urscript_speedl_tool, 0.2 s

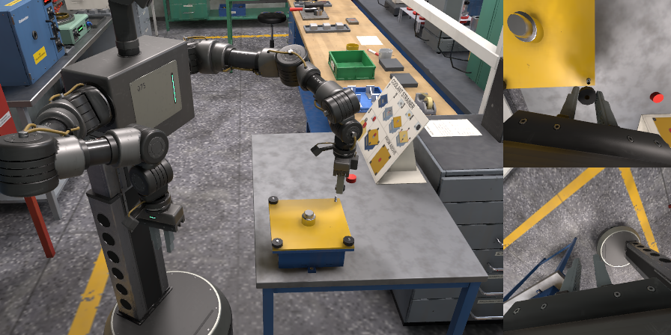R -235 742 814, 0 100 0, -95 0 33, 23. L 259 808 1141, 0 100 1, 25 0 97, 30. Base. Camera 1814, -1 54 84, 100 3 0

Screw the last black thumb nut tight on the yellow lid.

speedl(in_tool([0.000, 0.000, 0.000, 0.00, 0.00, 0.00]), a=5) # right
rq_move(201) # right
speedl(in_tool([0.037, 0.005, 0.045, 0.02, -0.02, -0.98]), a=5) # left
rq_move(209) # left
set_base([0.000, 0.000, 0.00])
